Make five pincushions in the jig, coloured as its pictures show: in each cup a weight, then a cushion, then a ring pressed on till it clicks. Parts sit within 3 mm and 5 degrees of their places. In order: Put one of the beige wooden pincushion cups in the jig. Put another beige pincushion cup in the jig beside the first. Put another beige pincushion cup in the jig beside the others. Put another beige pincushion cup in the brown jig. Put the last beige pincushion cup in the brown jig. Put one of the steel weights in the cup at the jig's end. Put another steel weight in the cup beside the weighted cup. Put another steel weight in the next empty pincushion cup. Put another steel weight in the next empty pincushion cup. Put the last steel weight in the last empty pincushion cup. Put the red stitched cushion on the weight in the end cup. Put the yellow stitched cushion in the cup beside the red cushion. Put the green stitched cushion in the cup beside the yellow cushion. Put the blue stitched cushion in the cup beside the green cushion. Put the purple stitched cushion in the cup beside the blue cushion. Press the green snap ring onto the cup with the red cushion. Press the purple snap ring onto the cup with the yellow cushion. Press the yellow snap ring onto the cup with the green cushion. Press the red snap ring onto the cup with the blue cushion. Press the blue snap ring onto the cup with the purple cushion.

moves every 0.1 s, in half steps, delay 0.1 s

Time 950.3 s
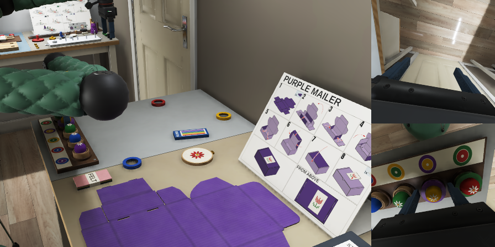C526 R391660577500600500455500589070e451589468 L409612716500600500455500590110e284574728

R513444500500502500500
R530434504500504500500e499462483
R562442511502506499500e495466480
R589458516500506500500e496480473
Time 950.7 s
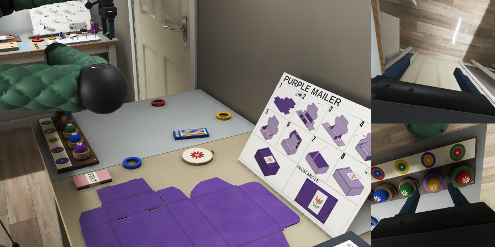C526 R394650578500600500456500590070e451583466 L409612716500600500455500590110e285575728

R607474516500504500500e495494480
R610492517500504500500e497506488
R609494520501506497500e499502494
R606498519
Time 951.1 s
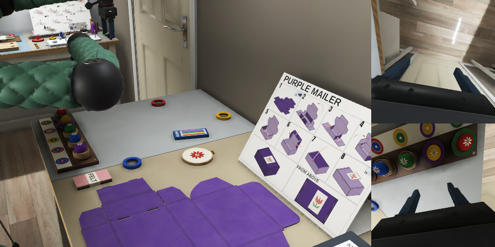C526 R415644582499600500459500591070e450580461 L410612716500600500455500590110e285575728

R608498518500504500500
R610498517500506500500
R608498518
R606498519501504497500e505506524
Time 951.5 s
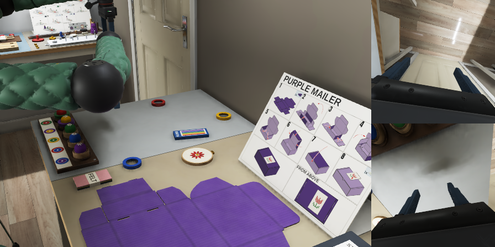C526 R438644586499600500463500593070e450581460 L409612716500600500455500590110e284575728

R608498518501506497500e505504531
R608496518e506506537
R610498519502504499500e507510543
R609498520502506499500e507506548
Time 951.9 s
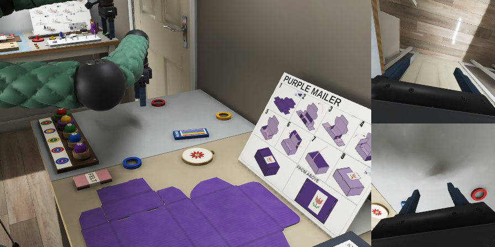C526 R458644590500600500466500594070e451581464 L410612716500600500455500590110e284575728

R609498520
R609496520499504498500
R606498519499504498500
R606498519501506497500
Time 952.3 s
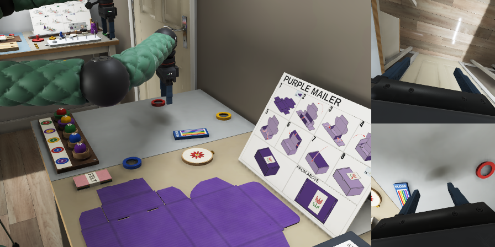C526 R485644595499600500469500595070e452582472 L410612716500600500455500590110e284575728

R608498518502506499500
R609496520502504499500
R610496519501504497500
R606498519499506498500
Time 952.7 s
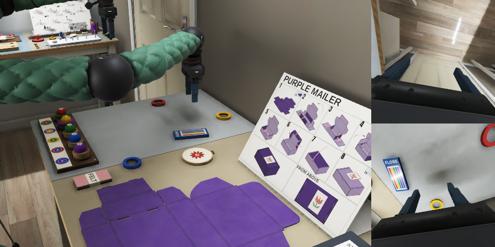C526 R508644599499600500473499596070e452583484 L409612716500600500455500590110e284575728

R607506521499506498500
R600516520501504497500
R574532512501504497500
R540542506501504497500
